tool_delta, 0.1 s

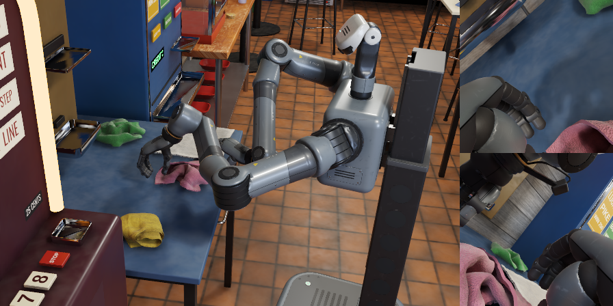R -19 890 1561, -56 71 43, -56 -71 43, 33, tips 17 22 123, 26 72 125, 6 72 124, -15 72 121. L -199 896 1502, 5 100 -1, 99 -5 -12, 28, tips 17 -25 124, 26 -69 125, 6 -69 125, -15 -69 121. Base. Camera 1705, 2 48 88, 100 -3 0

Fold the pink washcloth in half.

R500496504502500500499t500500500i500500500m500499500r500500500 L500499507t500500501i500501500m500500500r500500500 B500500500
